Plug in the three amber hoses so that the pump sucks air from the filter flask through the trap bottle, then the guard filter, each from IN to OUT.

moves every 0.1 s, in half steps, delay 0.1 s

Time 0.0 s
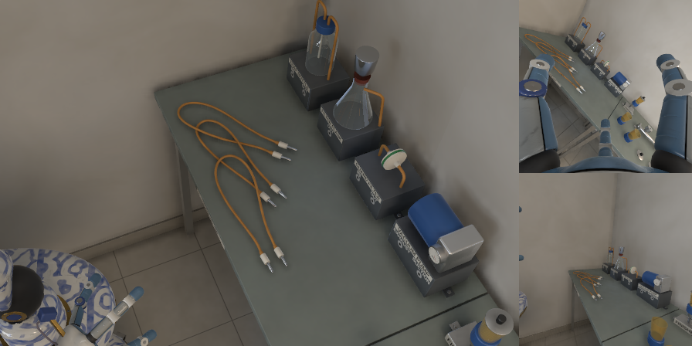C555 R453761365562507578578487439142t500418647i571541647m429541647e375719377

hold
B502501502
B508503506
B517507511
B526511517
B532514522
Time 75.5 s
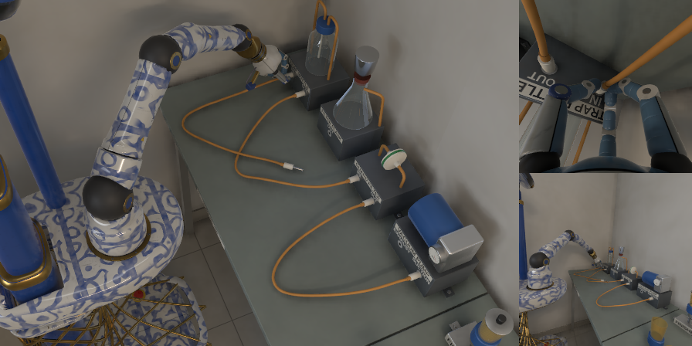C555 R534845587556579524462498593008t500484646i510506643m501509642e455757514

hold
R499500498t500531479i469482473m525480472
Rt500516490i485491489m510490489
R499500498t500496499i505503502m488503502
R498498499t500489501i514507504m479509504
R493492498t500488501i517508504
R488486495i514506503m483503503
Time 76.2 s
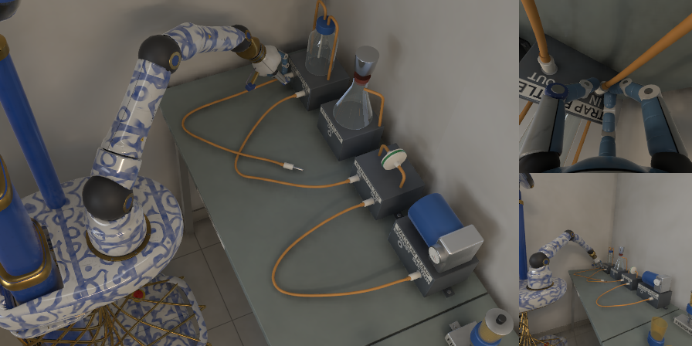C555 R533845587557579525462498592017t500480645i513509644m492511643e454757514

R480474489501500502500t500497500i505502501m492500501
R476466482501502504500i500500501m496497501
R476466463503504511500t500501500i498499500
R480474439504508522500m500499500
R488482412506516534500
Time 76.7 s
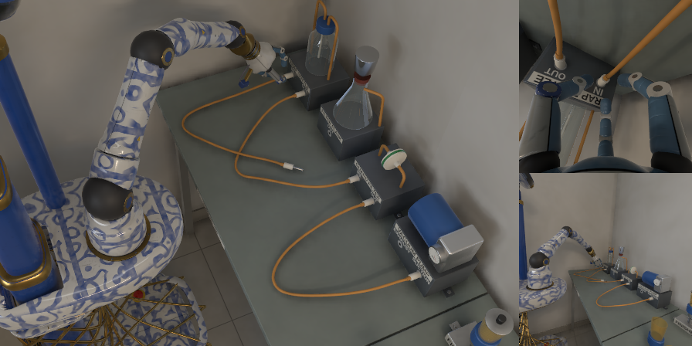C555 R528839582554580525463495593039t500472646i524514647m476514647e451749509

R495488393508522541500
R501492385507526538500
R506494381505528530500
R511498384502530520500
R515504383498534513500
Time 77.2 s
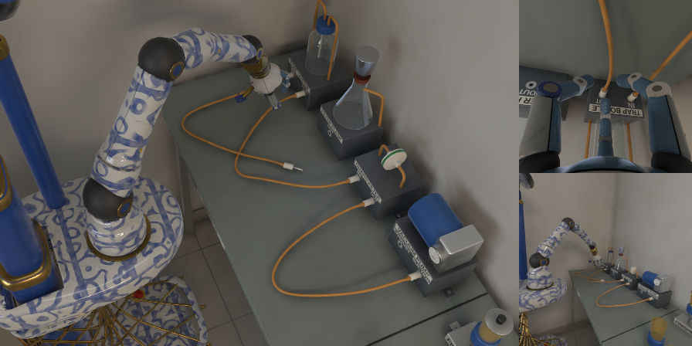C555 R527836554533592522487481597038t500473646i523513647m477513646e459735488

R515514385491536511500
R513524390482534510500
R509534397475534508500e497508518
R505538407472532504500
R504532430476524503500
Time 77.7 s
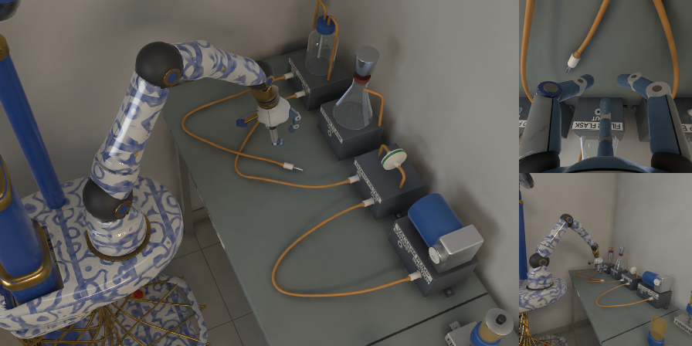C555 R530841523528596503520491598038t500473646i523513647m477513646e459732483

R505522455484516501500
R503512476490510501500
hold
hold
hold
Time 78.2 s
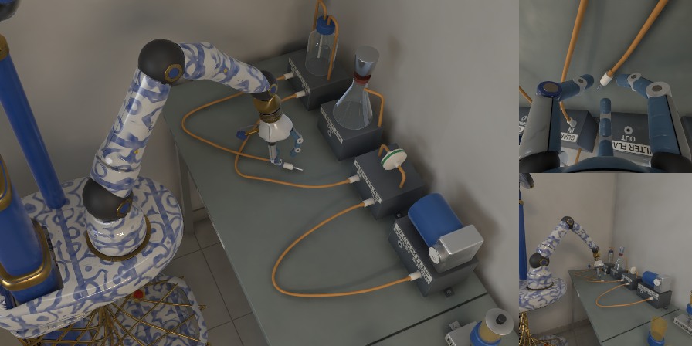C555 R531846512526596487533504594038t500473646i523513647m477514646e460735487

R502508506500498500500t500502499i497499499m502499499
R505518509499496498500t500509497i488493495m511493495
R507528508499496498500t500502499i497498499m503498499
R508532506500496500500t500509497i489494495m511493495
R509530502t500497502i505503503m495503503
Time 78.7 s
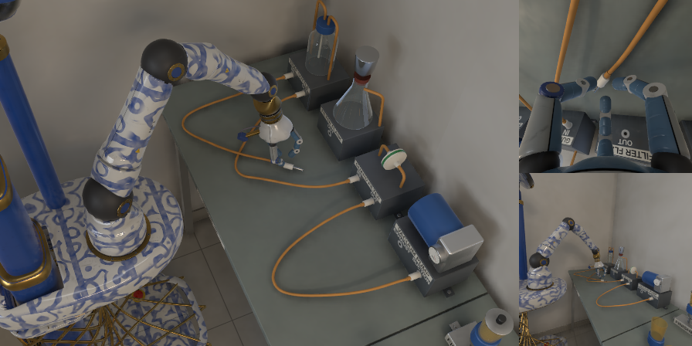C555 R532849513527595487531505595024t500478645i516509644m483510644e461737489

R508526498
R505522496
R503514497
R503512497i505503502
Rt500505500i500500503m504498500
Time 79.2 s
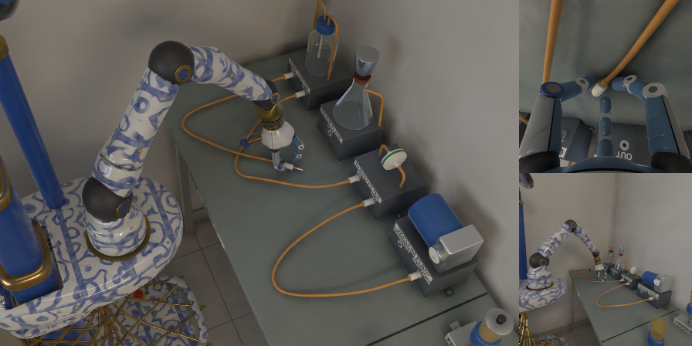C555 R533855513527595487530504595029t500476646i516510644m479512647e464740491

hold
Rt500505500m505498500
Rt500505500i501500503m505497500
Rt500499500i505502503m504497500
Rt500499500m504497500
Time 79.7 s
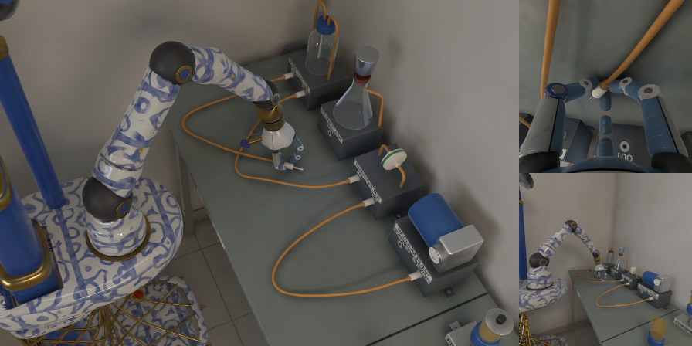C555 R534856513527595487530504595019t500481647i511507644m483510647e465740491

Rt500506498i498498500m507496497
Rt500519491i485491491m520488487
Rt500529483i473484479m530482475
Rt500531480i471482474m531480471
R501500502t500530481i474482476m526481475
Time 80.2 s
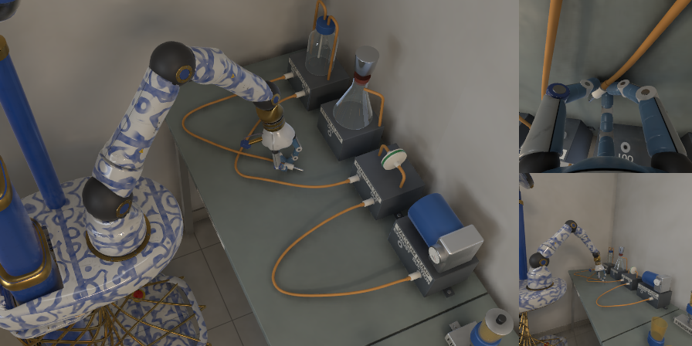C555 R534856513527595487530505595008t500483646i506506642m494508643e465740491

R501492502
R500476500504500499500t500527484i477484480m523482479
R499456498506498498500t500522488i483487486m517485485
R499448498508498500500t500521489i483487487m516485486
R499454498511498501500
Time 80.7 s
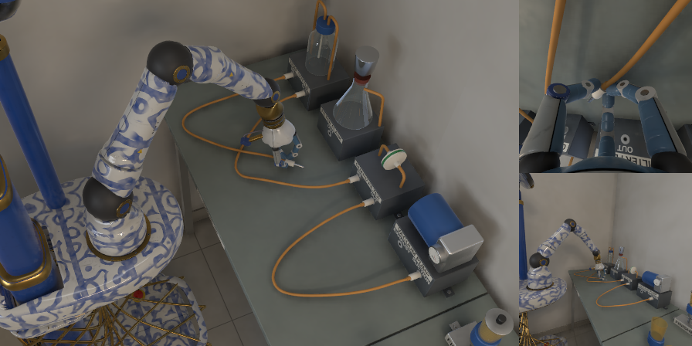C555 R534851513528595489529502596007t500484645i506506642m495508643e463737488

R501468498508500500500
R502484499504500499500
hold
R500500500
hold
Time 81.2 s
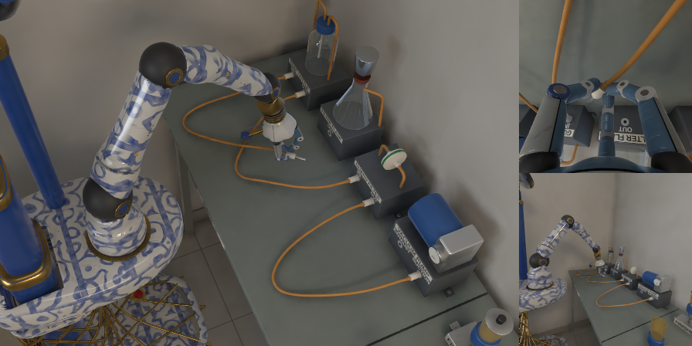C555 R534844513528596495529497596007t500483646i506506642m495508643e461733483

R501500502500496500500
R504498505501488502500
R509496510501478502500
R517494514502466501500
R520494519502456499500
R522492523499450498500
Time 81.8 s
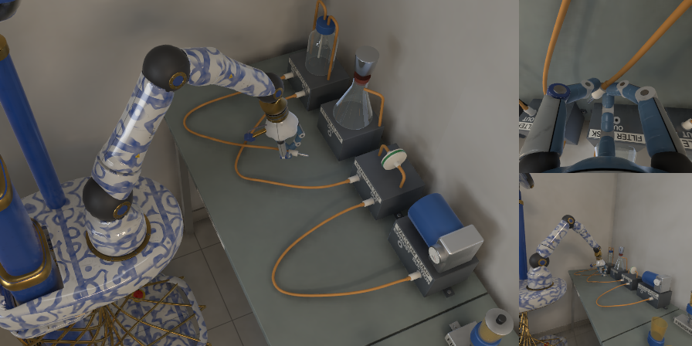C555 R536843515527596500513496599007t500483646i506506643m495508643e463733480

R522492525498448499500
R522492525496448499500
R523494522493454498500
R523500522495462497500
R525510520498472499500
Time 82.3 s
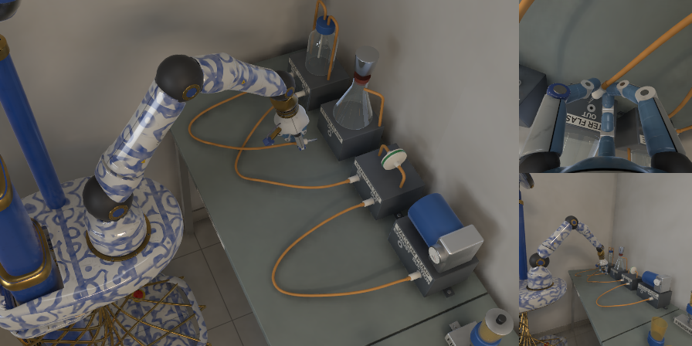C555 R542841522526596509466500594007t500483646i506506642m495508643e470735476

R527516515498484499500
R522518510
R515514508
R509508503
hold
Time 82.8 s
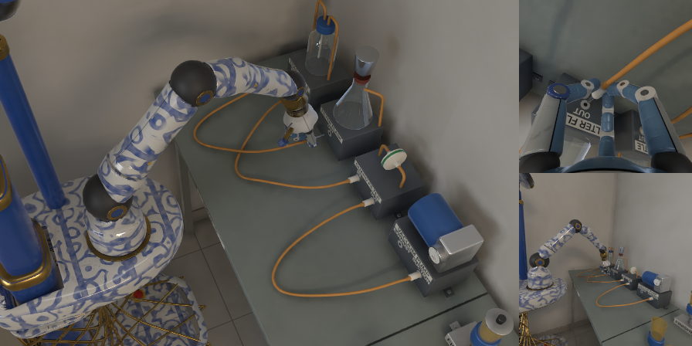C555 R548845526526596511454502589007t500483646i506506642m495508643e476741478

hold
hold
hold
R505500503t500524487i481486484m519484484
R507500504t500525485i479485482m520483482
R511500507502500499500t500526485m521483481
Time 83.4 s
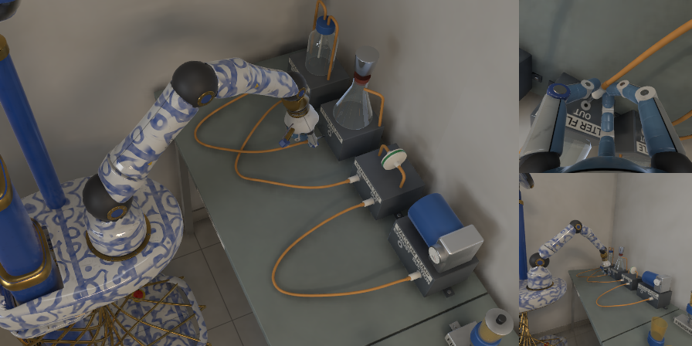C555 R549846526526596511454502589007t500483646i506507642m495508643e477741478

R512498507
R512498507
R512500505
R512500505499498498500
R514498504501498498500
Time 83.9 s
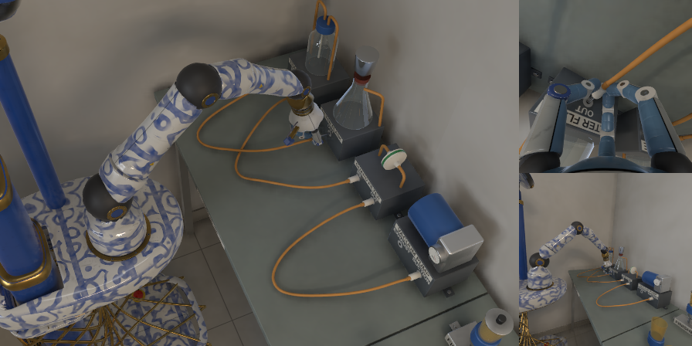C555 R552846528526596512454502589007t500484646i506507642m495508643e479743479

R514500506504500493500
R514500506506500486500
R514500506510498476500t500527483i477483479m523481478
R517500507512498471500t500530480i473481474m526480474
R512500507514500469500t500533477i471480470m528478469
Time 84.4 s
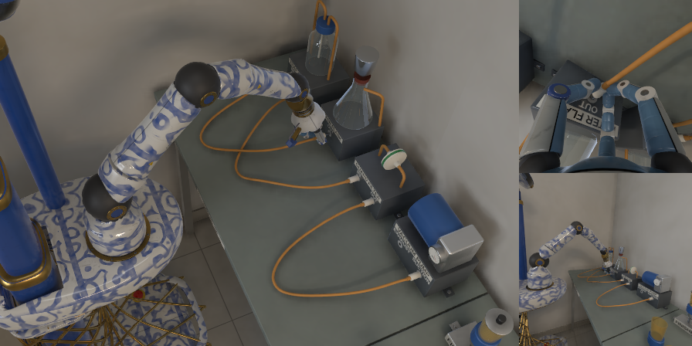C555 R555846530536592516453503588007t500484646i506507642m495508643e478743480

R515500508514500469500t500534476i469479468m529477467
R520498511511498476500
R525498513509498483500
R532498515m528477468
R537496518
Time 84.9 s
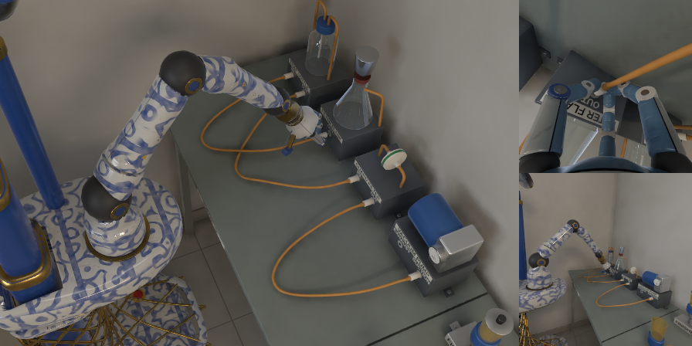C555 R557846530554581524454504589007t500484645i507507642m497509642e471740485

R531500514501500496500
R527498515
R527498515
R527498513
R517500509
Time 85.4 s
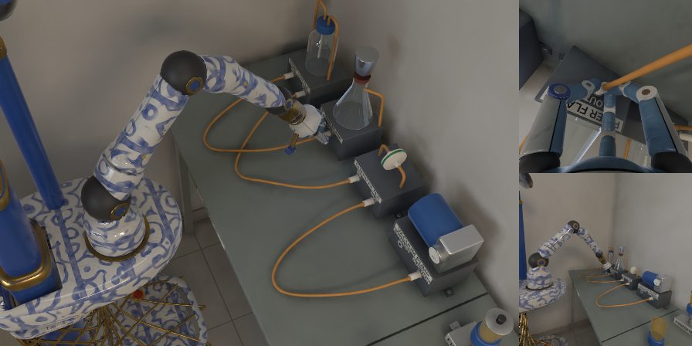C555 R559846531555580524455505589007t500485645i508507642m498509642e472742486

R507500504
R501498502
R496498499
hold
hold
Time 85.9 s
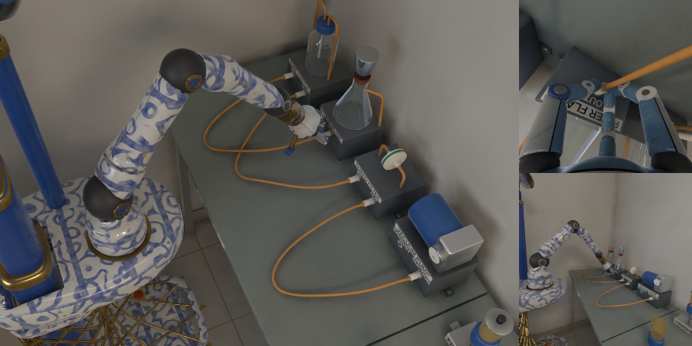C555 R559846531556579524455505589007t500485645i506507642m497509642e470741487

Rt500533477i469479469m528477468
R501498502t500524485i478484481m520482480
Rt500505496i499496497m499494496
Rt500491501i515505504m482504504
R495492497t500489501i518507505m482507504
R486484494t500489501i519508505m483506504
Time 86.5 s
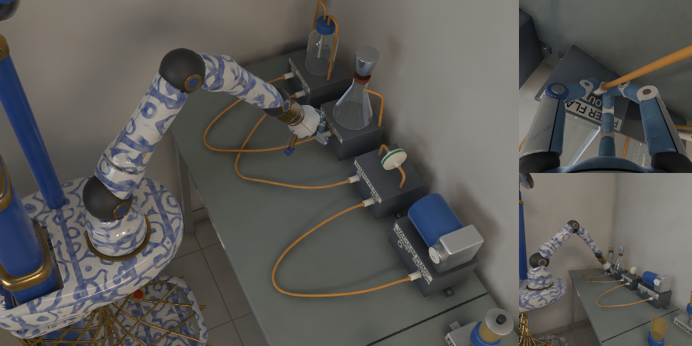C555 R558846531556579525454505589011t500481645i509508642m493508642e470741487

R476472489501500502500t500494501i509504502
R470460484m495501501
R459450475498500509500t500495500i505503500m493503500
R446442468494498516500t500489500i509506500m489506500
R437436458492498523500t500485500i513508500m486508500
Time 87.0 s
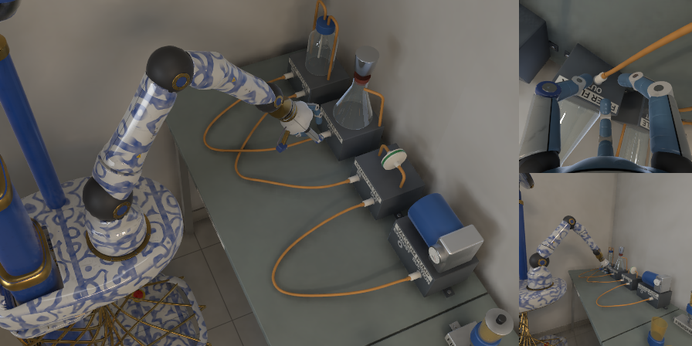C555 R551837527554580525454503589043t500470647i526515647m475514646e464733480

R431432452492498528500t500485500i513508500m487508500e456458430
R429432452492498530500t500491500e451466442
R435438457492498528500m495503500
R450454465494498523500
R468470478496498516500
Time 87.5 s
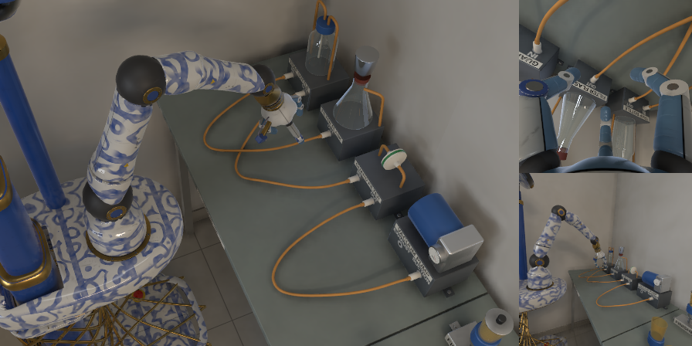C555 R533820515535592520453499588079t500453647i541524647m459524646e452723462

R485484492497500509500
hold
R500500500
hold
hold
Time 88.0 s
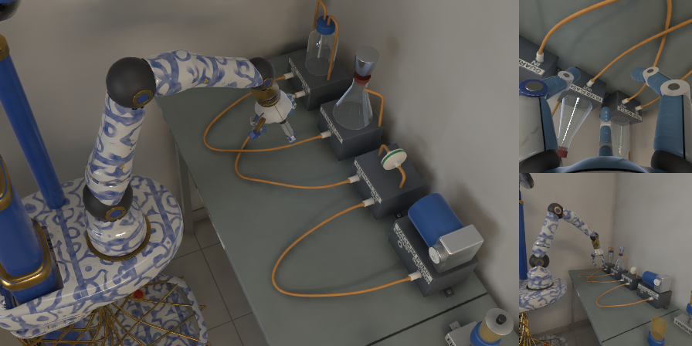C555 R528815512528594518452497588080t500453647i542524647m459524646e449722460

hold
hold
hold
hold
hold
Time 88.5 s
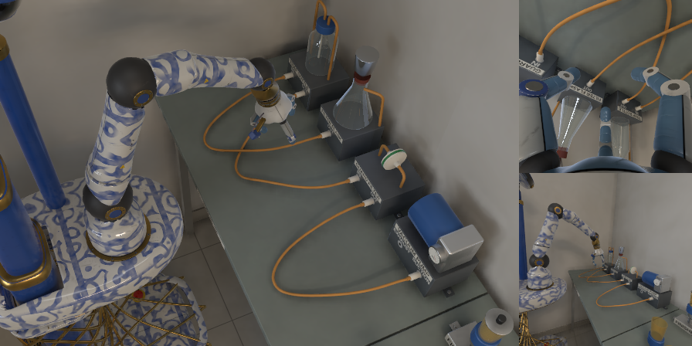C555 R528816512528594518452497588080t500453647i542524647m459524646e449722460

hold
hold
hold
hold
hold
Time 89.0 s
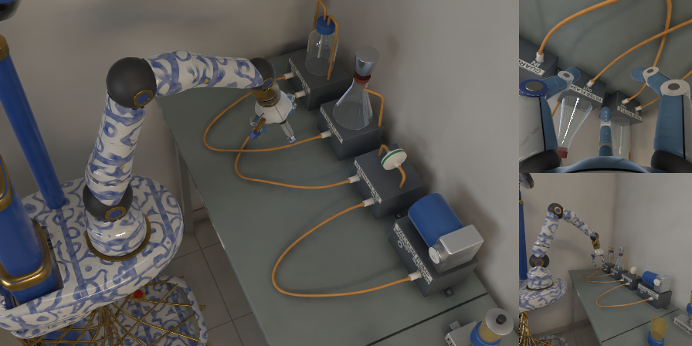C555 R528816512528594518452497588080t500453647i542524647m459524646e449722460

done
